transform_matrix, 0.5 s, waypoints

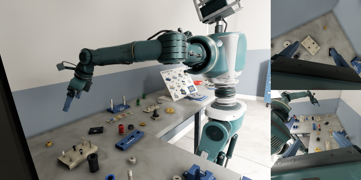R 358 -106 466, -5 90 -44, 99 11 11, 110. L 350 709 279, 46 29 -84, 69 -71 13, 110. Base. Camera -282 925 461, 71 -66 -24, -69 -72 -8
right matrix: -0.150 0.988 -0.047 0.358 0.430 0.108 0.897 -0.106 0.890 0.114 -0.440 0.466; gripper: 0.110
left matrix: 0.558 0.693 0.456 0.350 0.645 -0.708 0.286 0.709 0.521 0.134 -0.843 0.279; gripper: 0.110
base: 0.000 0.000 0.000

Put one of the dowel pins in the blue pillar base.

right matrix: -0.150 0.988 -0.048 0.358 0.430 0.108 0.897 -0.106 0.890 0.114 -0.440 0.466
left matrix: 0.348 0.878 0.329 0.391 0.646 -0.479 0.594 0.762 0.679 0.006 -0.734 0.158
